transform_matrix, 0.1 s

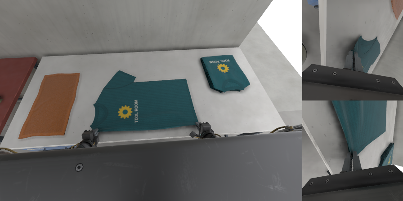R 327 -315 826, 71 -1 -71, 71 0 71, 5. L 333 318 825, 71 -1 -70, 70 -1 71, 4. Base. Camera 115 -5 1592, 47 -4 -88, -7 -100 0
right matrix: 0.007 0.708 0.706 0.327 1.000 -0.002 -0.008 -0.315 -0.004 0.706 -0.708 0.826; gripper: 0.005
left matrix: 0.009 0.703 0.712 0.333 1.000 -0.007 -0.006 0.318 0.001 0.712 -0.703 0.825; gripper: 0.004
base: 0.000 0.000 0.000

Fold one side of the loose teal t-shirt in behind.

right matrix: 0.008 0.708 0.706 0.326 1.000 -0.002 -0.009 -0.315 -0.005 0.706 -0.708 0.827; gripper: 0.010
left matrix: 0.009 0.701 0.713 0.333 1.000 -0.007 -0.005 0.318 0.002 0.713 -0.701 0.827; gripper: 0.014
